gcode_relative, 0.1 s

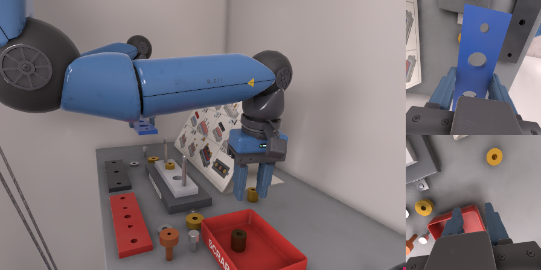R 537 -168 931, 2 12 -99, 99 -15 0, 38. L 406 253 987, 0 0 -100, -100 0 0, 54. Base. Camera 269 -539 1159, 39 88 -26, 92 -40 3

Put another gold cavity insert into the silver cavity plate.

T1 G91 G1 X14.9 Y14.1 Z-1.2 A2.4 B-0.3 C0.4 S38.2
T2 G91 G1 X0.0 Y0.0 Z0.0 A0.0 B0.0 C0.0 S39.9
